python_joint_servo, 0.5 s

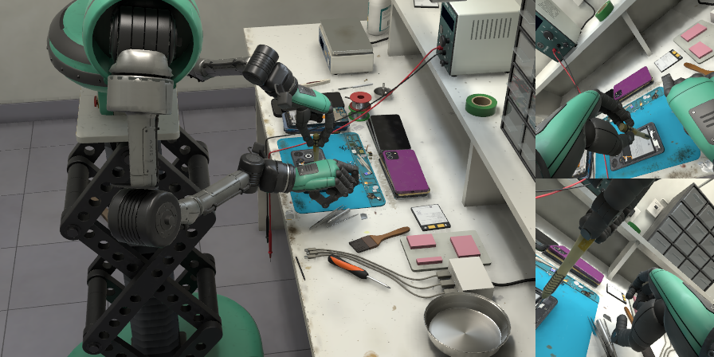R joints -7 32 -49 108 112 50 -86, 399 -95 815, 62 1 -79, 79 2 62, 16, tips 17 25 106, 17 68 107, 6 44 74, -10 41 66, -21 39 60. L joints 7 12 -52 121 -24 -96 56, 349 5 893, 4 3 -100, -99 -14 -4, 5, tips 15 -38 124, 24 -57 125, 6 -58 125, -10 -43 56, -22 -42 51. Torso joints 340. Base. Camera 75 -1509 1888, 9 81 -58, 99 -12 -1
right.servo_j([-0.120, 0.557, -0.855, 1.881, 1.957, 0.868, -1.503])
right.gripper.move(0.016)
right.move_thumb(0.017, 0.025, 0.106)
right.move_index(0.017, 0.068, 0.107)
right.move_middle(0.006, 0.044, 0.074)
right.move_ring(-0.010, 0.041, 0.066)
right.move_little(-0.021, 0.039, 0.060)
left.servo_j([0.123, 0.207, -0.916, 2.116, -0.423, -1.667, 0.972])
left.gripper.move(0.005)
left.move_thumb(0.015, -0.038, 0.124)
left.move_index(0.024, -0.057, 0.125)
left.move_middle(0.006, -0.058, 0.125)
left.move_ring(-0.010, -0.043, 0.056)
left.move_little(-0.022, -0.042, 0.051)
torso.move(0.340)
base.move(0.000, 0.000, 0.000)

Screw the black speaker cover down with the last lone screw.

right.servo_j([-0.119, 0.557, -0.855, 1.880, 1.958, 0.868, -1.503])
right.move_thumb(0.017, 0.025, 0.107)
right.move_index(0.017, 0.068, 0.108)
left.servo_j([0.276, 0.566, -0.846, 2.183, 0.384, -1.207, 0.237])
left.gripper.move(0.000)
left.move_thumb(0.016, -0.047, 0.121)
left.move_index(0.022, -0.051, 0.123)
left.move_middle(0.005, -0.054, 0.123)
left.move_little(-0.021, -0.041, 0.051)
